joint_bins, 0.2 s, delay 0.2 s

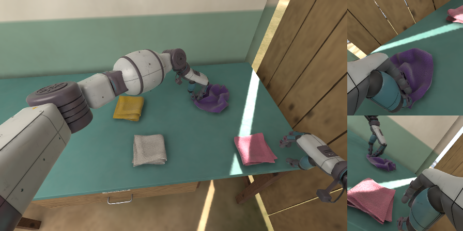R joints -24 32 33 137 40 -43 6, 420 -451 878, 35 0 -94, 94 1 35, 35, tips 21 30 153, 30 86 154, 6 86 154. L joints 89 8 -82 59 94 -52 -44, 791 -189 824, 0 -1 -100, -10 99 -1, 1, tips 21 -44 154, 31 -66 155, 6 -65 155. Torso joints 491. Base. Head -6 52. Camera 183 -7 1451, 62 -6 -78, -10 -99 0

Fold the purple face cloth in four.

128 128 128 128 128 128 128 76 128 128 128 128 128 128 128 128 128 130 133 130 138 126 128 137 0 128 128 128 128 128 128 128 128 128 128 128 128 128 128 128
